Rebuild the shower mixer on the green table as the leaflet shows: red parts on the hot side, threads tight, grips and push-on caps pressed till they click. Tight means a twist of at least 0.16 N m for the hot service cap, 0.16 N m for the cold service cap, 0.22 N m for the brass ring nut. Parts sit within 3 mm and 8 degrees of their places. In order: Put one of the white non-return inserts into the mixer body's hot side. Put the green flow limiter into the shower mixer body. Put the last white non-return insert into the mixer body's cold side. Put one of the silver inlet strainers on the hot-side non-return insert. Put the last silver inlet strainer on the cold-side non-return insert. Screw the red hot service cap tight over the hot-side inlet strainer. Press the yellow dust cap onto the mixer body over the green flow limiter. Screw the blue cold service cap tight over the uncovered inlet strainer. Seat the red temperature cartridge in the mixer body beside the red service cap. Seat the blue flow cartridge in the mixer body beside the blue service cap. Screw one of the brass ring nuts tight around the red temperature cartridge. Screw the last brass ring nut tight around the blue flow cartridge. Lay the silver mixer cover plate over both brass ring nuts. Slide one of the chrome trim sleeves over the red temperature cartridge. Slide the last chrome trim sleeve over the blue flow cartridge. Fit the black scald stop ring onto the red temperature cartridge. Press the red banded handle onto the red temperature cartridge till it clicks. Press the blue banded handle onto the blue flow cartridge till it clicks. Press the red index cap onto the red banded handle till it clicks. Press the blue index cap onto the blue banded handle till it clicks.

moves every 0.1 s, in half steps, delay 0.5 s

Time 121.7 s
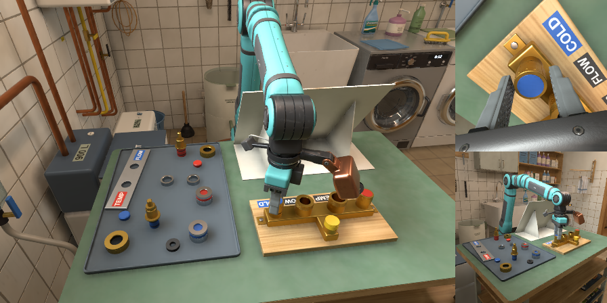C535 R529624371499600500525500597041

R501496502503368501500
R501496502501384502500
R501498502500426500500
R501498502500468500500
hold
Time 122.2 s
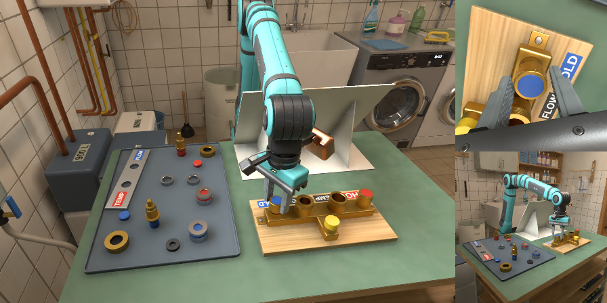C535 R529624371500600500430500571041

hold
hold
R499498503500502500483
R499498503500508500500
R499498503500546500500
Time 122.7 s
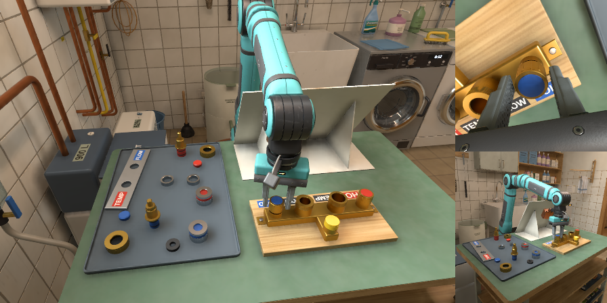C535 R529624371500600500401500516041

R501498502500588500500
R501498502500622500500
R501498502500632500500
R501498502500632500500
R501498502500632500500
R501498502500632500500
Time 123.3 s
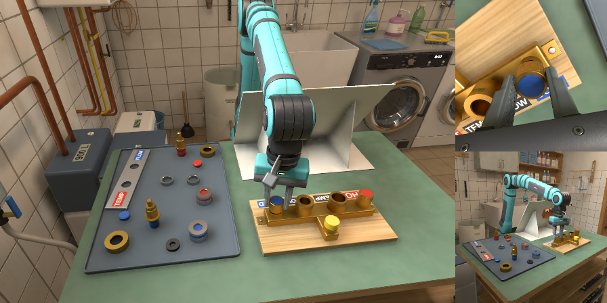C535 R529624371500600500402500519033

R501498502500632500500
R501498502500632500500
R501498502500632500500
R501498502500634500500
R501498502500634500500
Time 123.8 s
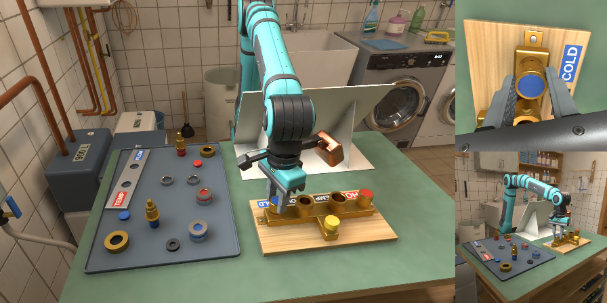C535 R529624371500600500464500593033

R501498502498632501500
R501498502498632501500
R501498502498632501500
R501498502500632500500
R501498502500632500500
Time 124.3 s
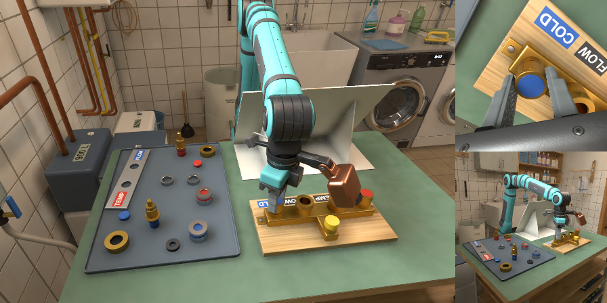C535 R529624371500600501561499579033

R501498502500632500500
R501498502501632502500
R501498502501632502500
R501498502500632500500
R501498502500634500500
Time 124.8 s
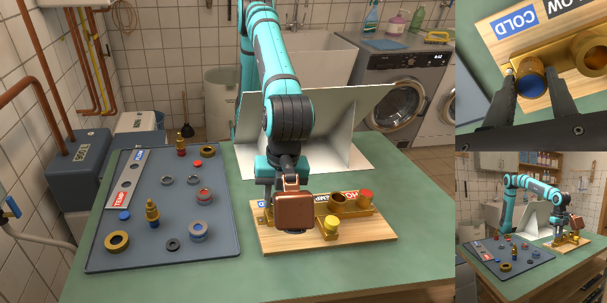C535 R529624371501600500600499500033

R501498502501634502500
R499498503501632502500
R499498503500632500500
R499498503500632500500
R501498502500632500500
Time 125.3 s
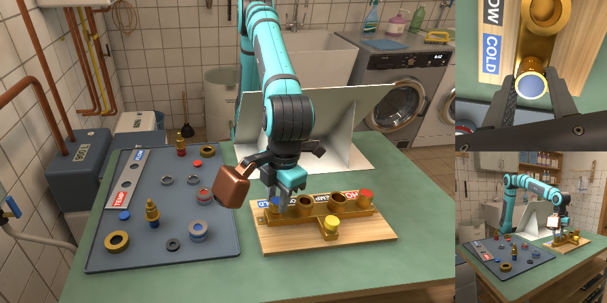C535 R529625371501600500552500415033

R501498502500632500500
R501498502500612500500
R501498502500570500500
hold
hold
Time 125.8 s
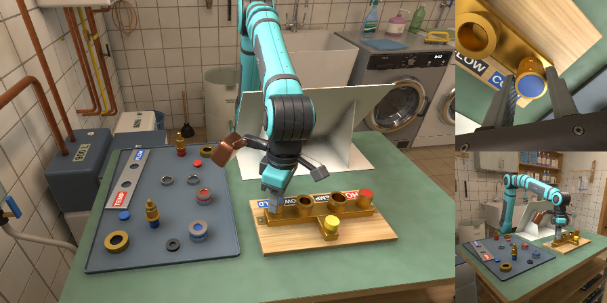C535 R529625371500600500454500411033

hold
R499498503500500500510
R499498503500500500508
hold
hold
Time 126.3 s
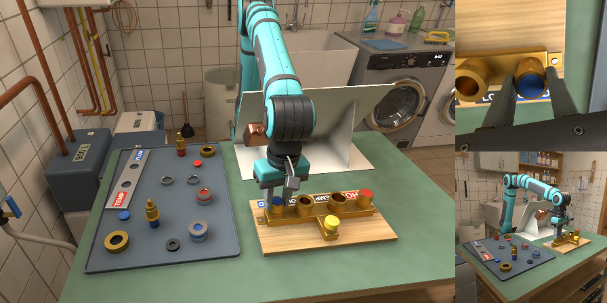C535 R529625371500600500404500472033

R501496502500494500500
R501496502500460500500
R501498502500416500500
R501498502500382500500
R500498500500368500500
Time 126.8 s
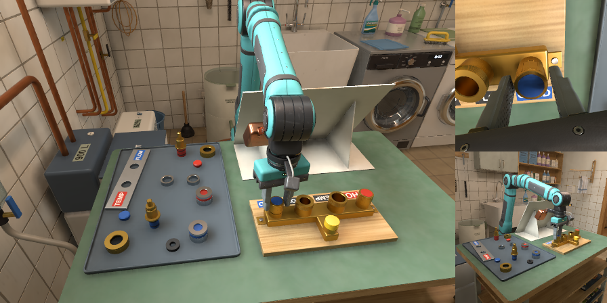C535 R529625371500600500404500472041

R500496500500366500500
R499498503500368500500
R499498503500368500500
R499498503500368500500
R501498502498368501500
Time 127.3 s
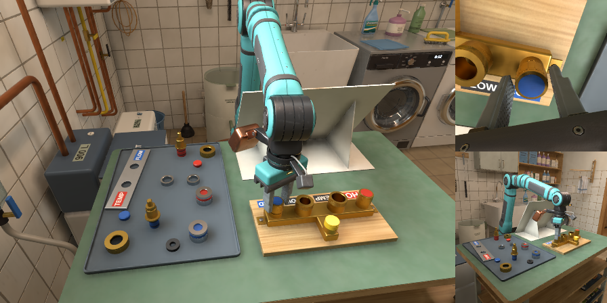C535 R529625371500600500423500437041

R501498502497368499500
R500498504499368498500
R499496503500368500500
R499496503500368500500
R501496502499368498500
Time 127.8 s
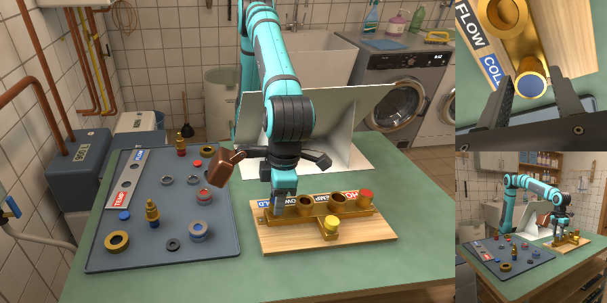C535 R529625371500600501514501401041

R501498502499368498500
R501498502499368498500
R499498503500368500500
R498496501500366500500
R498498501500366500500
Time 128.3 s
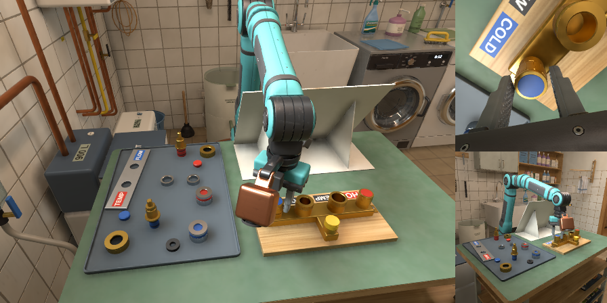C535 R529625371500600501592501460041

R500498500499368498500
R501498502502368499500
R501496502502368499500
R501498502500368500500
R499498503500368500500
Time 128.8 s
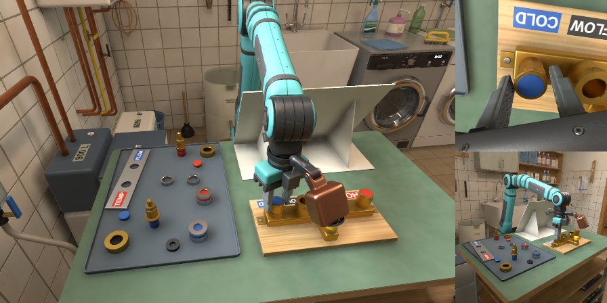C535 R529625371500600500588500548041

R499498503500368500500
R499496503502368499500
R500498500502368499500
R500498500501368502500
R500498500501384502500
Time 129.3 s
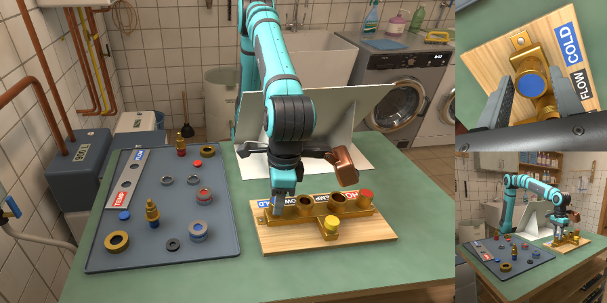C535 R529625371500600500504500600041

R501496502501426502500
R501496502500468500500
hold
hold
R499498503
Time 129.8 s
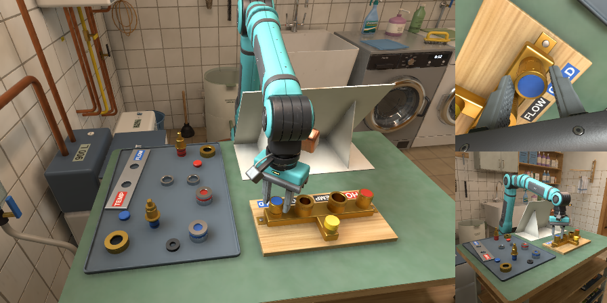C535 R529625371500600500412500547041

R499498503500500500483
hold
R501498502500518500500
R501498502500560500500
R501498502500600500500
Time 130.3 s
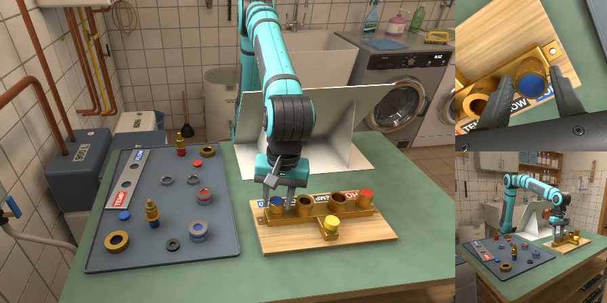C535 R529624371500600500401500516041

R501498502500626500500
R501498502500632500500
R501498502500632500500
R501498502500632500500
R501498502500632500500
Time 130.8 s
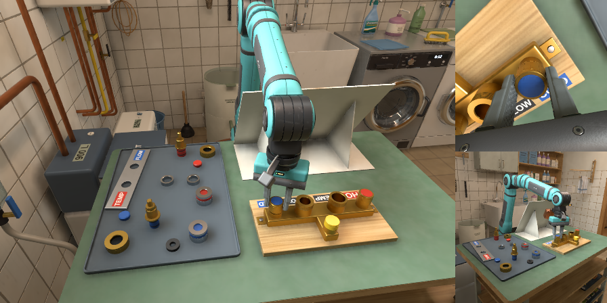C535 R529625371500600500404500528033

R501498502500632500500
R501498502500632500500
R501498502500632500500
R501498502500632500500
R501498502500632500500
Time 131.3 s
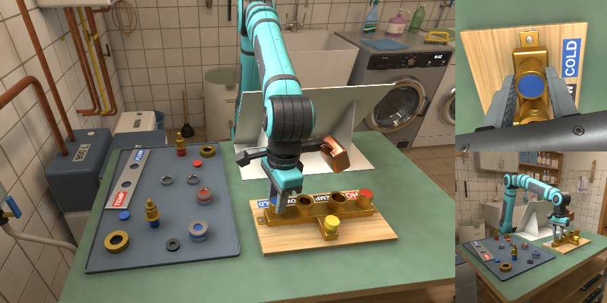C535 R529625371500600500470500595033

R501498502500634500500
R501498502500634500500
R501498502500632500500
R500498500500632500500
R500498500500632500500
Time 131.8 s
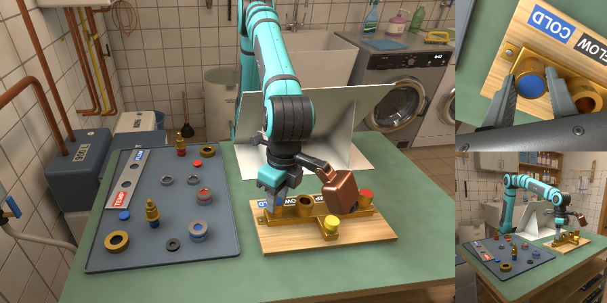C535 R529625371500600500566500575033

R500498500498632501500
R500498500498632501500
R500498500498632501500
R500498500500634500500
R500498500500632500500
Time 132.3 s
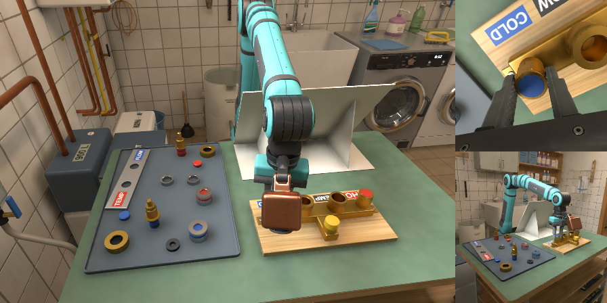C535 R529625371500600500596500473033

R500498500500632500500
R501498502500632500500
R499498503500634500500
R499498503500632500500
R499498503500632500500
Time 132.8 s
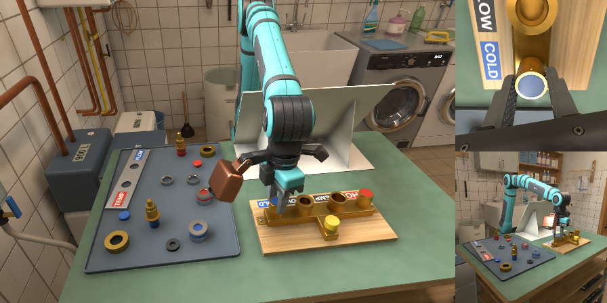C535 R529625371500600500528500404033

R499498503500630500500
R499498503500600500500
R499498503500556500500
hold
hold
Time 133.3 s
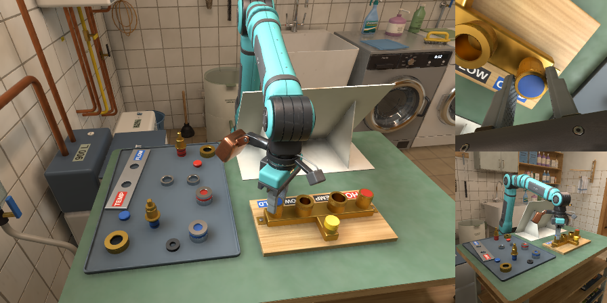C535 R529625371500600500433500426033

hold
R501498502500500500510
R501498502500500500508
hold
hold
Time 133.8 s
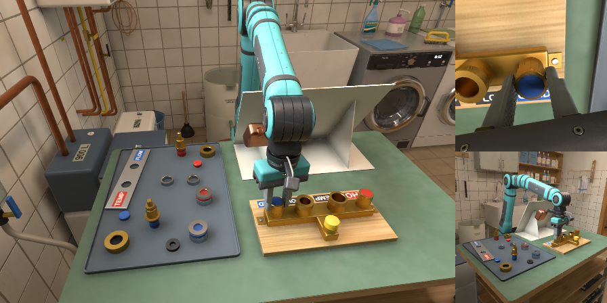C535 R529625371500600500404500472033

R499498503500486500500
R499498503500446500500
R499498503500404500500
R501496502500376500500
R500496500500368500500
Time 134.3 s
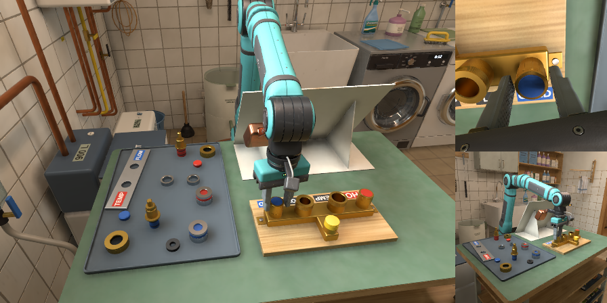C535 R529625371500600500404500473041

R501496502498366501500
R499498503498366501500
R499498503498368501500
R499498503500368500500
R501498502500368500500
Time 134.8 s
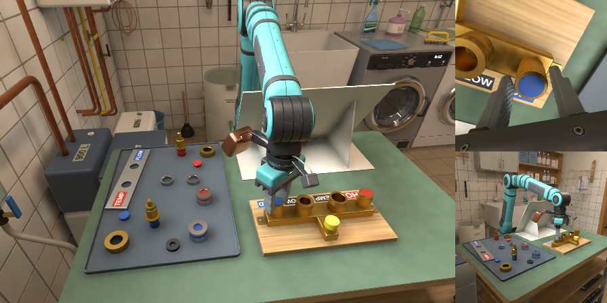C535 R529625371500600500434500425041

R501498502500368500500
R501498502498368501500
R499498503499368498500
R499496503499368498500
R499496503499368498500
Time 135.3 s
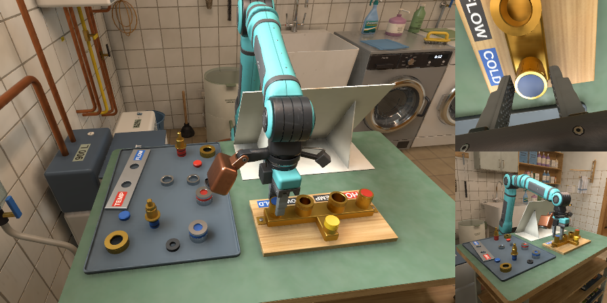C535 R529625371500600500530500405041

R501496502499368498500
R501498502500368500500
R500498500500368500500
R500498500500366500500
R499498503499366498500
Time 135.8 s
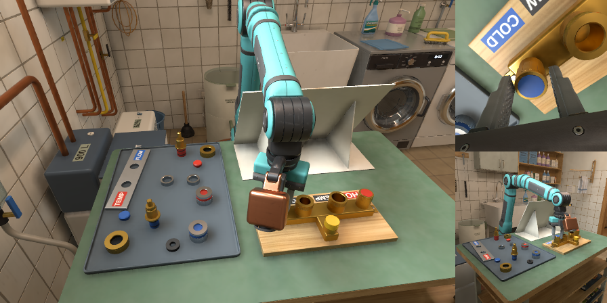C535 R529625371500600501594500466041

R499498503499368498500
R499498503500368500500
R500496500502368499500
R501496502503368501500
R501498502502368499500
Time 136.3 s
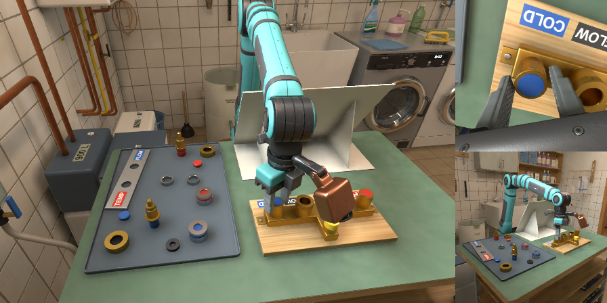C535 R529625371500600500572500570041

R499498503500368500500
R499498503500368500500
R498496501500368500500
R501498502501368502500
R500498500501396502500
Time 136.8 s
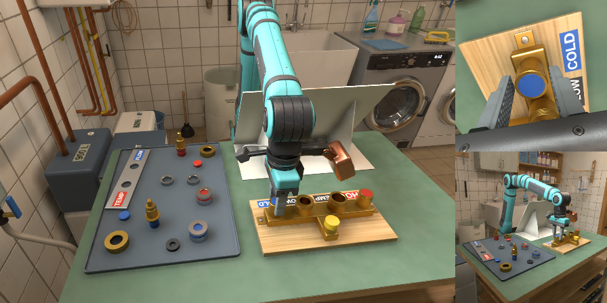C535 R529625371500600500478500598041

R501498502501440502500
hold
hold
hold
R501498502500500500483
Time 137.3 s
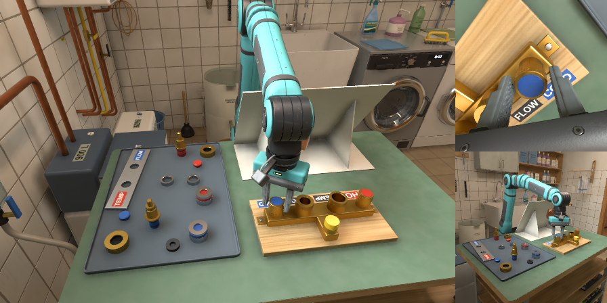C535 R529625371500600500405500533041

R501498502500508500500
R501498502499546498500
R501498502500590500500
R501498502500620500500
R501498502500630500500
R501498502497632499500
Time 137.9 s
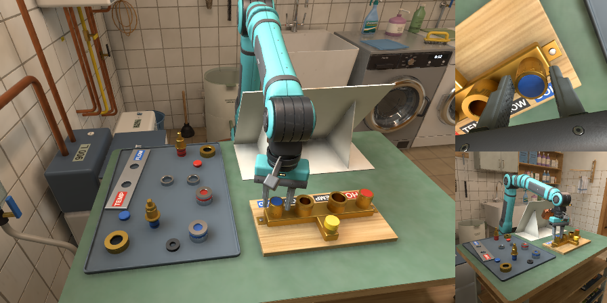C535 R529625371500600500401500517040

R501498502498634501500
R501498502498634501500
R501498502499632498500
R501498502499632498500
R501498502497632499500
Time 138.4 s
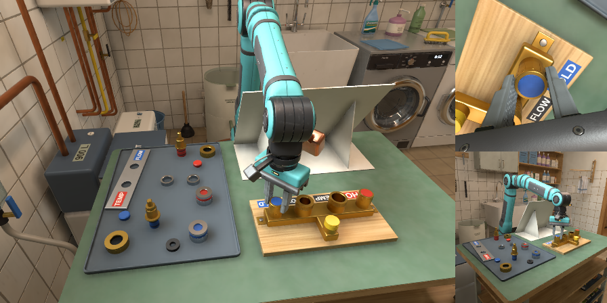C535 R529625371500600501430499571033

R501498502498632501500
R501498502498632501500
R501498502498632501500
R501498502498632501500
R500498500498632501500
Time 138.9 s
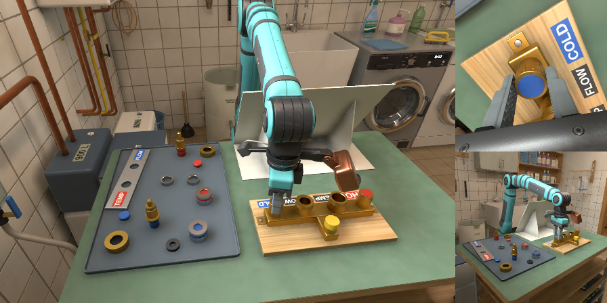C535 R529625371500600501515499599033

R500498500498634501500
R500498500499634503500
R500498500501632502500
R501498502501632502500
R501498502500632500500
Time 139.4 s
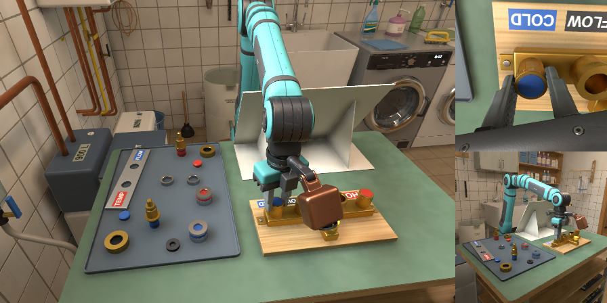C535 R529625371501600500595499530033

R501498502499632503500
R501498502501632502500
R501498502501632502500
R501498502500634500500
R501498502500632500500
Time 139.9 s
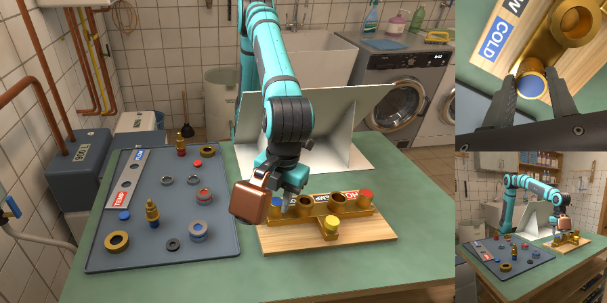C535 R529625371501600500582500442033

R501498502500632500500
R501498502500632500500
R501498502500634500500
R501498502500612500500
R501498502500570500500
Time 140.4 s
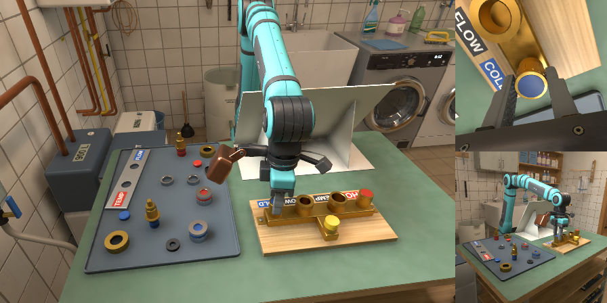C535 R529625371500600500494500400033

hold
hold
hold
R501498502500500500510
R501498502500500500508
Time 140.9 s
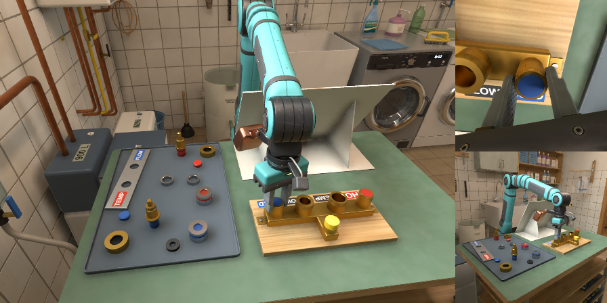C535 R529625371500600500408500461033

hold
hold
R499496503500494500500
R499496503500458500500
R498496501500416500500
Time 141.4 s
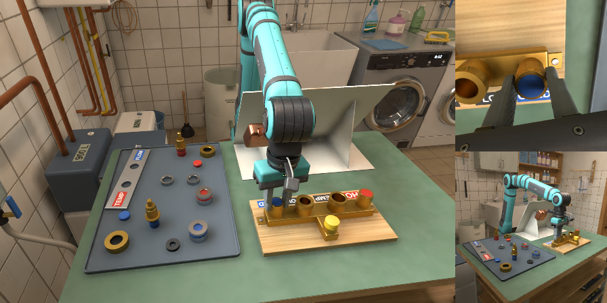C535 R529625371500600500404500473039

R500498500500384500500
R501498502500372500500
R501498502500368500500
R499498503500368500500
R499498503500368500500
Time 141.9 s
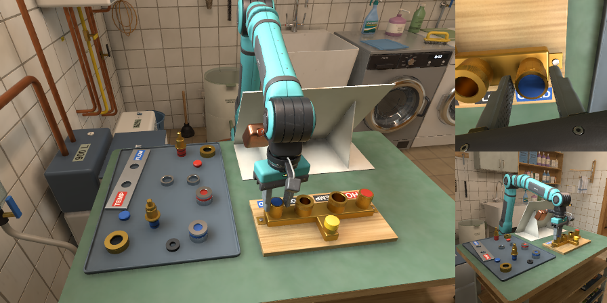C535 R529625371500600500406500466041

R499498503500370500500
R501496502497370499500
R501496502497370499500
R501498502497388499500
R499498503500430500500
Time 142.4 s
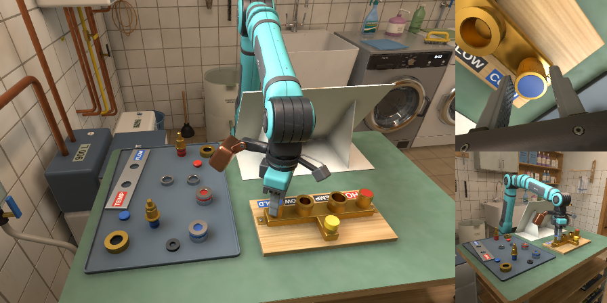C535 R529625371500600500463500407041

hold
hold
hold
R501498502500502500483
R501498502498508501500
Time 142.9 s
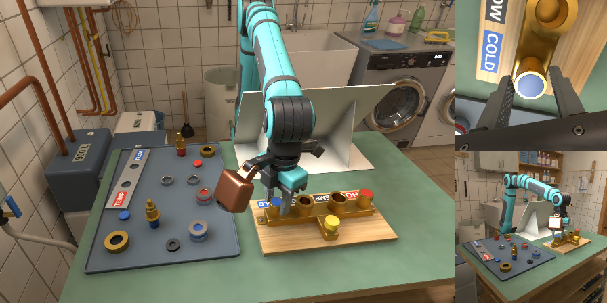C535 R529625371500600500565500424041

R501498502498546501500
R501498502498588501500
R501498502500620500500
R501498502499630498500
R501498502500632500500
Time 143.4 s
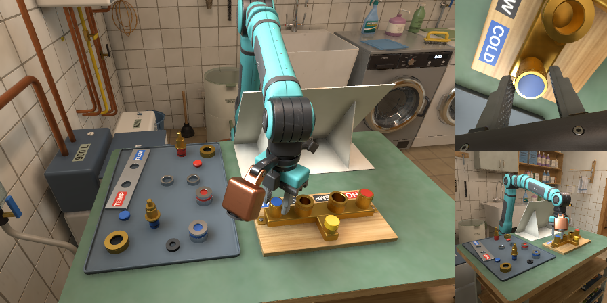C535 R529625371500600500574500433041

R501498502500630500500
R501498502500622500500
R501498502500610500500
R501498502500590500500
R501498502500570500500
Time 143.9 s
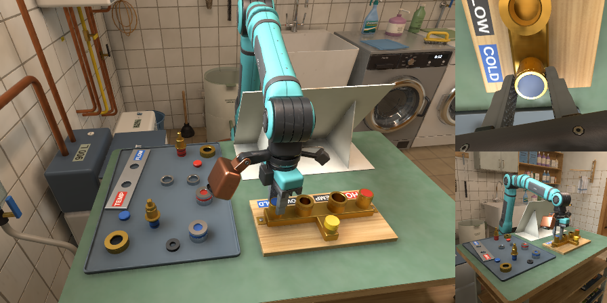C535 R529625371500600500530500405033

R501498502500544500500
R501498502500522500500
R501496502500508500500
hold
hold
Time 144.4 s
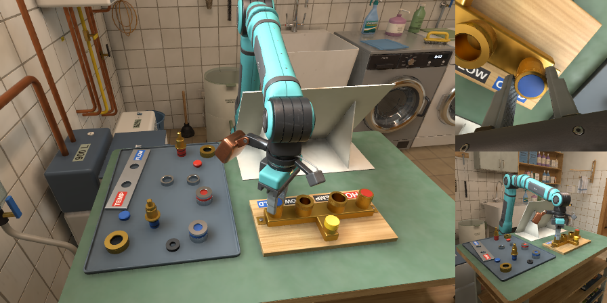C535 R529625371500600500441500419033

hold
hold
R499498503500502500510
hold
hold
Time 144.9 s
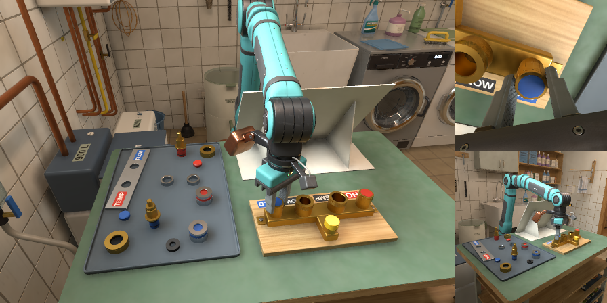C535 R529625371500600500423500437033

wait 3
R498474504
R491450512498500501497
R468432537498498501500
R444436563500494500500
R422456585500490500500
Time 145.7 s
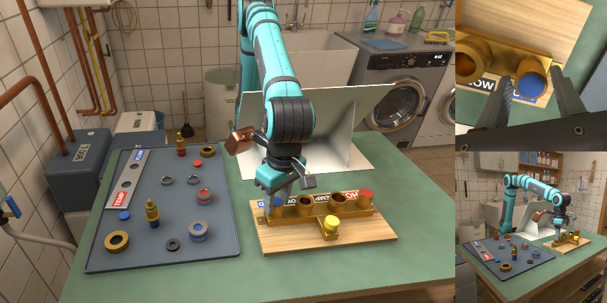C535 R529626371500600500422500437043

R412476595500486500500
R409492599500482500500
R408496600500482500500
R408500600500482500500
R406500601501482502500
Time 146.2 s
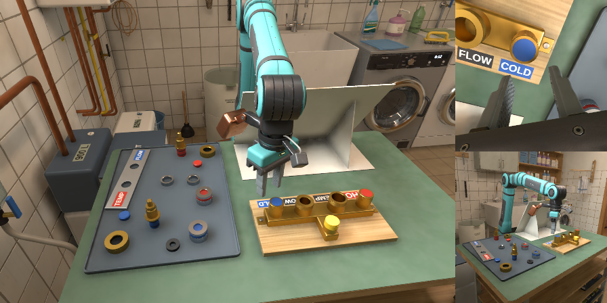C535 R523615377500600500423500436040

R406500601501482502500
R408500600501482502500
R408498600501482502500
R408498600501482502500
R406498601501482502500
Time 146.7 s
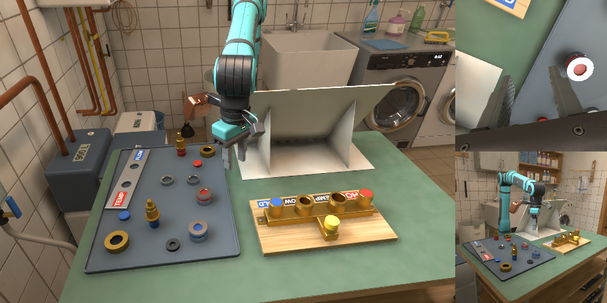C535 R503614399501600499432500426040

R407500603501482502500
R409500602501484502500
R413500597501488502500
R426498580501492502500
R445500560
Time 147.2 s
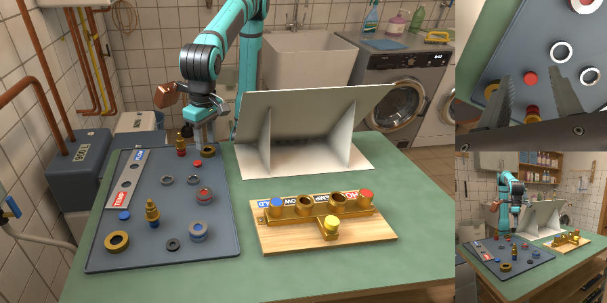C535 R482614420501600499443500418040

R467498535
hold
hold
hold
R501516502501500502500
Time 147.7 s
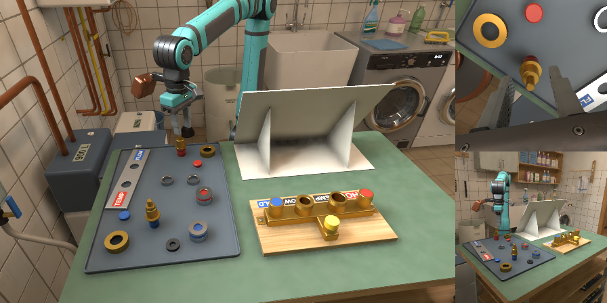C535 R464614440501600499452500412040

R501532502
R501548502
R501552502
R501552502
R501548502
R501536502
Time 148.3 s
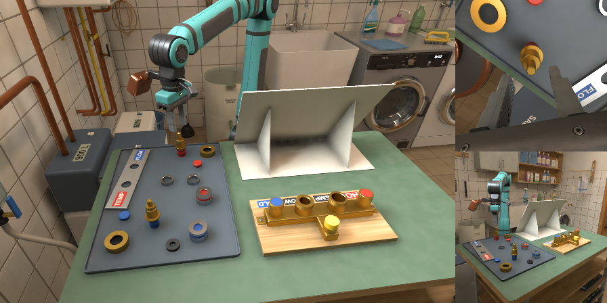C535 R461615443500600500452500412040

R501524502
R501512502
hold
hold
hold
